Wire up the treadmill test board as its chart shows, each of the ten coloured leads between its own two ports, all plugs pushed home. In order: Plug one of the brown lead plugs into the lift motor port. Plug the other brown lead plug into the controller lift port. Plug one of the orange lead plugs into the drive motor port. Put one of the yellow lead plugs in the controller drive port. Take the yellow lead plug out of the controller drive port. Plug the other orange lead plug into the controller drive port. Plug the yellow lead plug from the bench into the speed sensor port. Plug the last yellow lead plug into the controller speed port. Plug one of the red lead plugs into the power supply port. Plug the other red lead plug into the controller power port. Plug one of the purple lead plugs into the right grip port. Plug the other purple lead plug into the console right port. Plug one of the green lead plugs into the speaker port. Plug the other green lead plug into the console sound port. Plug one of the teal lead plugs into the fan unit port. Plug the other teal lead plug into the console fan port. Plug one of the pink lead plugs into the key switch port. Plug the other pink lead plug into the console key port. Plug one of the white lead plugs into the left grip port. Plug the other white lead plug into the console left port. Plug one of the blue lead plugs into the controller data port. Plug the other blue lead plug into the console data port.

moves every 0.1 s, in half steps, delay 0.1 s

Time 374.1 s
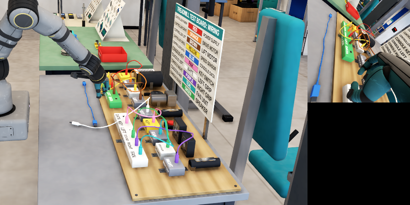C523 R458661630500599514535487593010t515523591i515555592m506537562e406566560

R448562477513490581500
R467564481513492574500
R479566484510494563500
R484558488507496545500
R486546491504498528500
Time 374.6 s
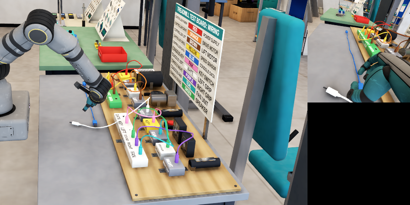C523 R445673625448582521534497594010t515523591i515555592m506537562e419579560

R492528495
R497514498
hold
hold
hold
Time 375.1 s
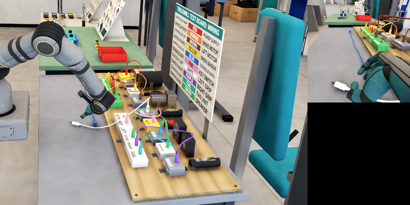C523 R443679624438575522533500594010t515523591i515555592m506537562e424586560

R492508502501500503500
R482518505
R466534512503500507500
R455546515505500508500
R453552515504500509500
R458548514
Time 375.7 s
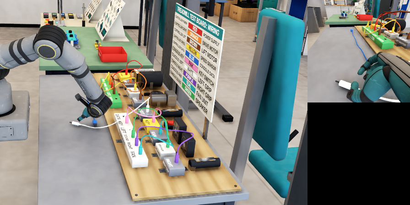C523 R438684626435573523533500594010t515523591i515555592m506537562e426590559

R472538511
R482526505t500503500i500497500
R492518502t500505500i501495500
R497510501i501495500
Ri501495500
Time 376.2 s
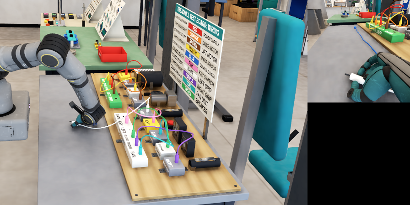C523 R432691628433571523533500594008t515524591i515554592m506537562e428595559

Ri500495500
Rt500501499i500496498
Rt501510494i502489493m500500499
Rt502518489i504483487m500500498
R498502499t502519488i504482487m500500497
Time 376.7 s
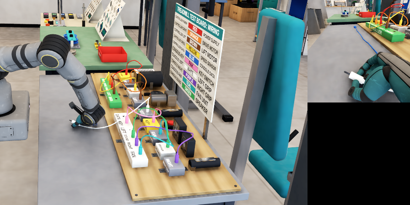C523 R432692628434571523533500594002t515528590i515548591m506536560e428596559

Rt503521488i505481487
Rt502517491i503484491m500500497
Rt502514493i503486493
R500498500i503486491m500500498
R500490500t501510495i502489494m500500498
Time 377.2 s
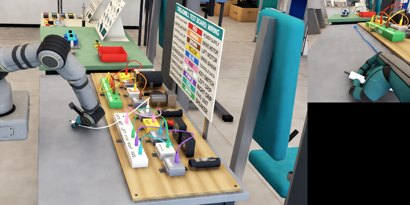C523 R432692628434571523533500594001t515529590i515547591m506537556e428596559

R500480500t501509496i502490495m500500498
R501464498i501490494
R501452498m500501499
R503452499
R500460500
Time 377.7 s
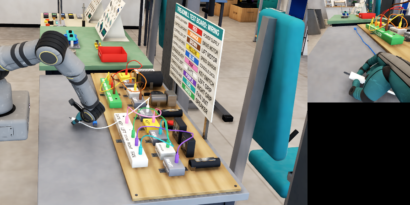C523 R432687628434571523533500594001t514528590i515548592m506537553e427592558

R500476500
hold
hold
hold
hold
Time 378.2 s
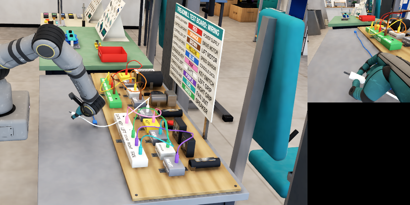C523 R432682628433571523533500594002t514528590i515548592m506538553e425588558

R504486498498500492500
R508468495495500482500
R517444492492498464500
R525426490487498449500
R542416493484496436500t502510495i502489493
R560414498481496429500t503513494i503487492
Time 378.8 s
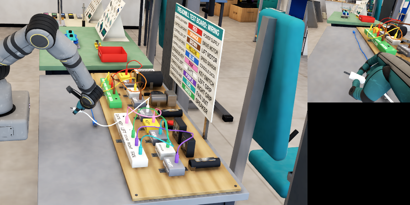C523 R434677627443579521533499595002t514528590i515548592m506538553e418578558

R585418504482496427500t503515492i503485490
R607422510481498429500t502511495i501489493m500500499
R625422515483498430500t502509496i502491495
R633422518483498430500t501510495i502490493
R633424506482498427500t502513494i502488492
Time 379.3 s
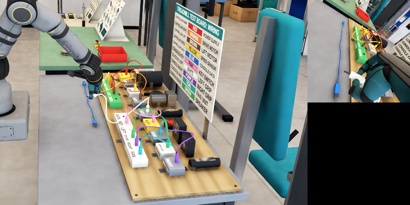C523 R451661627489599508529495596002t515528590i516547592m506538553e403563565

R624428491480500426500t502515492i502486490
R602436462480500423500t503517491i501484489
R571448436479498425500t503519489i503483487
R522466412480498431500t503520488i504481486
R479482397480498438500
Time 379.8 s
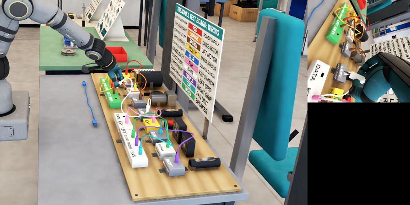C523 R478646626540592496525494597001t515529590i516547591m506538552e399561564

R452508392481496443500t503518490i504483488
R442532393481496448500t503520488i504481486
R464562411484496454500e480606360
R496586436487496461500t504520488e519628387
R531604470491496473500t504517490i504483488e564636424
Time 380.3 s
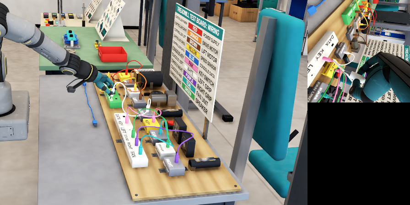C523 R474645604575565486520498598001t515529590i516547591m506538552e389572536

R553616498493496484500t503513494i503487492m500501499e589630464
R557610515t502510495i502489494e591612494
R551600520t502513493i503487492e577594506
R544574516t502516492i504485490m500500501
R542550512t502518490i504483488
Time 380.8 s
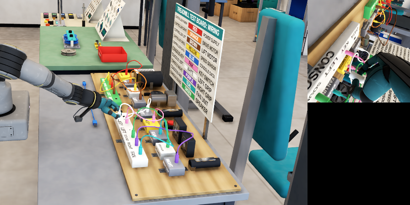C523 R482666600585551485518500598002t516528590i516547591m506539551e404597526

R541526509t502519488i504482486
R542510508t502516491i504484489
R536500506t501513494i503486492m500500499
R526496504t500510496i502490495
R515496502
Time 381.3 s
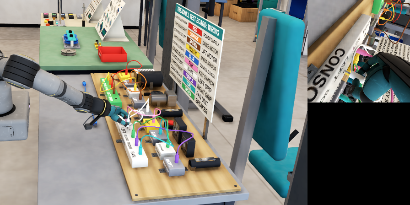C523 R491674602585551485518500598001t516529590i515547591m506538552e411604530

Ri502489494m500500501
hold
hold
hold
R500500500
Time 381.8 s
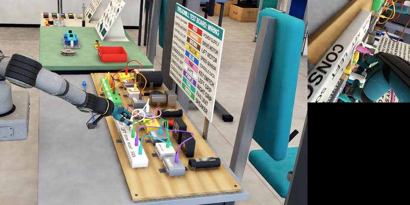C523 R493674602584551485518500598002t514528590i518547592m506538552e412603531

hold
R500500500502500501500
R502500501510500504500
R505502503516500508500
R505504503520500510500t504510495
